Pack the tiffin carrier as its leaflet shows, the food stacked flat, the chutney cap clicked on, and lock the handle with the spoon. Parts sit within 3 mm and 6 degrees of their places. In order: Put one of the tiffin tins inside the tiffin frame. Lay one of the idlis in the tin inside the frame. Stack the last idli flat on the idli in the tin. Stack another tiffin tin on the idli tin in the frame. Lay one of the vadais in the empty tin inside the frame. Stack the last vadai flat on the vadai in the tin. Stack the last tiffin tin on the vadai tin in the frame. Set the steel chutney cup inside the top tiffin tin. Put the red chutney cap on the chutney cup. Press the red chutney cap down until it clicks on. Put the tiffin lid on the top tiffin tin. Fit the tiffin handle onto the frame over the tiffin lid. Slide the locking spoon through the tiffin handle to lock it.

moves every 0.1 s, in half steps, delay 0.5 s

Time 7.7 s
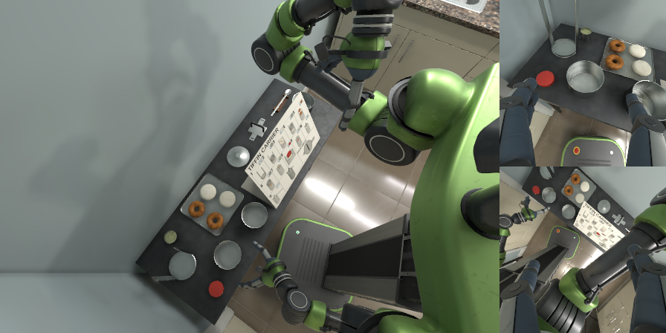C568 R543618339483599500484498599126t500425646i512574647m488574647e515634390 L490752259427564524532500595126t500575645i512426647m488426647e606707199

R555486562477486466500 Lt500484503i500513503m500513503
R560484565472486465500 Lt500499500i500501500m500501500
R563482565470486466500 Lt500507497i500495498m500495498
R566482564467486469500
R567482562466484471500
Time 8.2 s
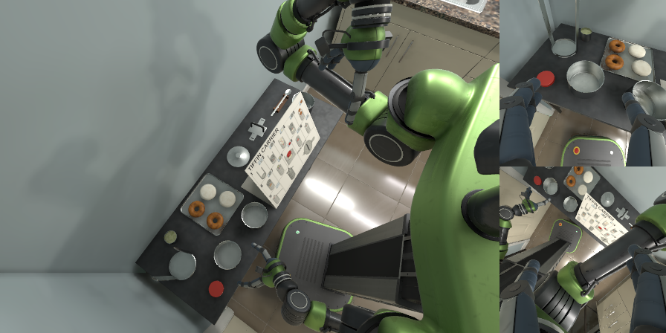C568 R547617345495600493480506598126t500425646i512574647m488574647e522639396 L490752258428564524532500595120t500569647i512431648m488431648e606707199

R567484562464484474500
R567486562463484476500
R565488561462486478500
R566492560460486477500
R566496560461486479500
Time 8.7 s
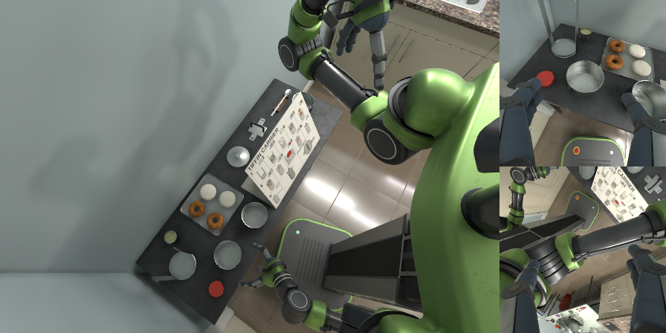C568 R561614359520594471474534591126t500425646i512574647m488574647e538652405 L490752259427564524532500595122t500570645i512431647m488431647e606707199

R565502558461484479500
R562506559460484481500
R558512557461482479500
R556516557461482479500
R551524557464478479500
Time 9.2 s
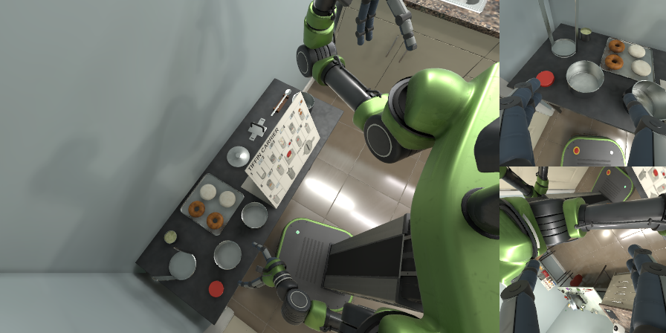C568 R576611372539576448474563573126t500425646i512574647m488574647e552665408 L491752259427564524532500595123t500571645i512430647m488430647e606707199

R545530555465478477500
R540536552466474478500
R534538551467474477500
R529540547470472476500
R523542546472470477500
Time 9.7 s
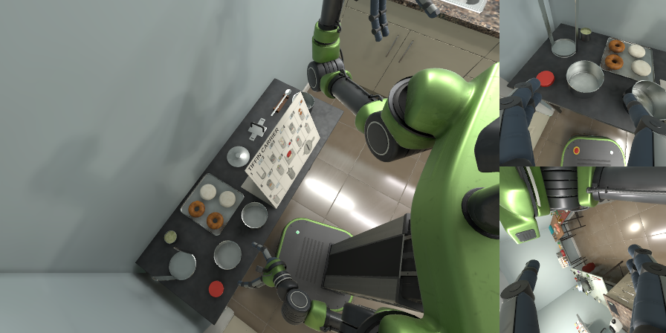C568 R589614386556552435477585548126t500425646i512574647m488574647e561681404 L491752259427564524532500595123t500571645i512430647m488430647e606707199

R519542544475468477500
R516542541475466477500
R513540539475466477500
R510540535475466477500
R508538536476466478500
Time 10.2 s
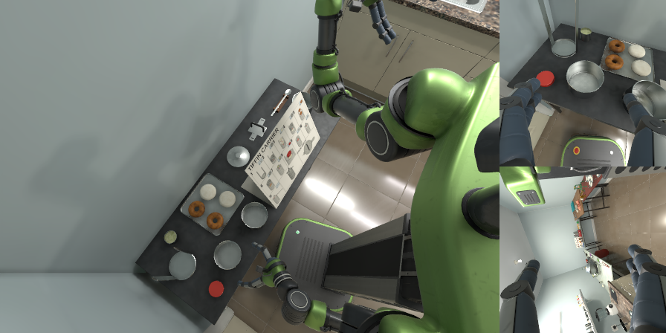C568 R597622398577522440487597519126t500425646i512574647m488574647e564698392 L491752259427564524532500595123t500571645i512430647m488430647e606707199

R506536535478464479500
R505534537477464480500
R503532535477464480500
R503530535474464481500
R502530537474464481500
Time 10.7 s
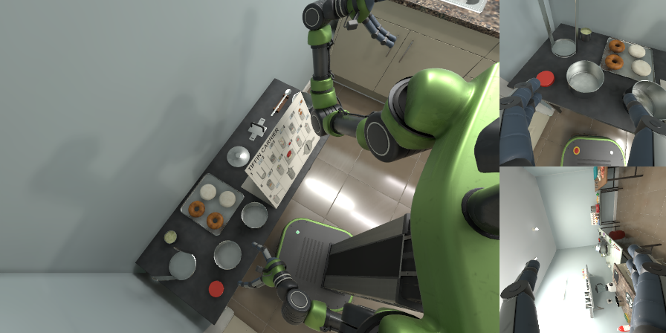C568 R599630407590500457501600501126t500425646i512574647m488574647e567712377 L491752259427564524532500595123t500571645i512430647m488430647e606707199

R502528537474464481500
R501528539474464481500
R501526539473464483500
R501524536473468483500
R501516524482478488500
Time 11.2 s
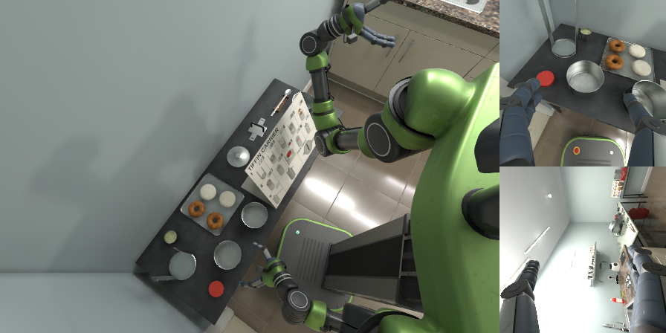C568 R600637417597479487519597484126t500425646i512574647m488574647e571721361 L491752259427564524532500595123t500571645i512430647m488430647e606707199

R500508512
R501502503
hold
hold
hold
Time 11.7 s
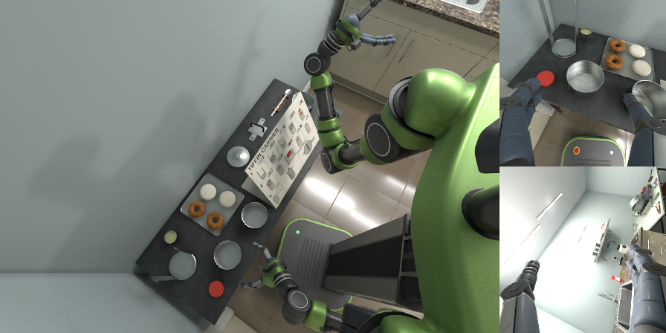C568 R600642425594468513535590474126t500425646i512574647m488574647e576727347 L491752258427564524532500595123t500571645i512430647m488430647e606707199

hold
R500496496
R502496494 L500500496
hold
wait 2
R501508513490488493500
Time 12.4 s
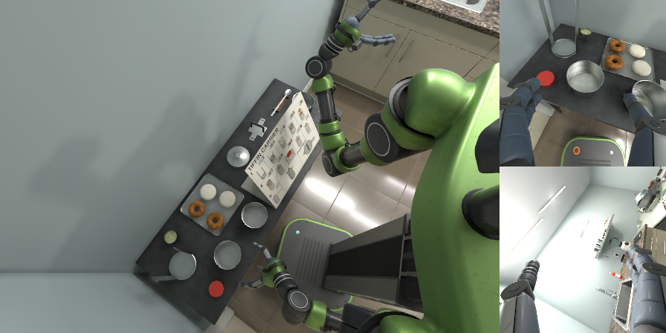C568 R600642426593467514536589473126t500425646i512574647m488574647e576727346 L491752259427564524532500595123t500571645i512430647m488430647e606707199

R501516527479478489500
R501526536470470483500
R499528538469468482500
R498530537469468482500
R495530537469468482500
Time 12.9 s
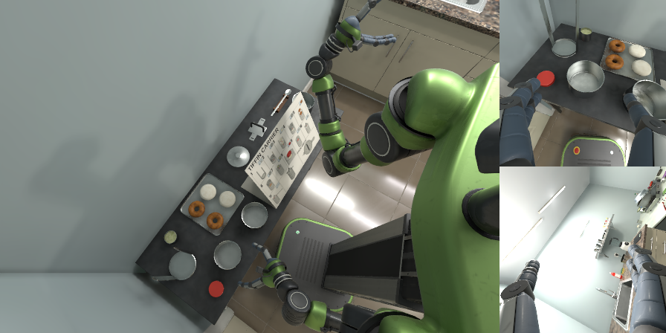C568 R600642426593467515536589473126t500425646i512574647m488574647e576727346 L491752258427564524532500595123t500571645i512430647m488430647e606707200

R494532534469468482500
R491534532469468482500
R489536528469468482500
R485536526470468480500
R483538522470468480500
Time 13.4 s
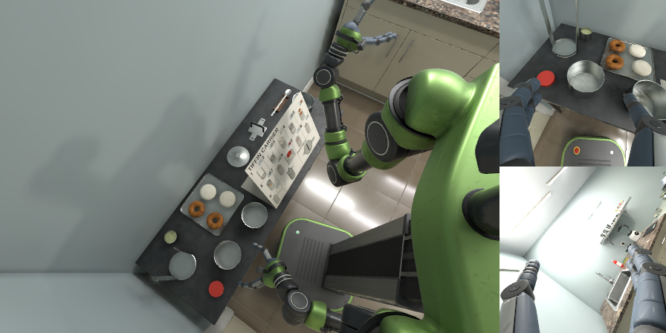C568 R600648434583462541553577465126t500425646i512574647m488574647e581729334 L491752258427564524532500595123t500571645i512430647m488430647e606707200

R481540519471468479500
R479544515471468479500
R476546511472468477500
R473546509474466478500
R471548505474466478500
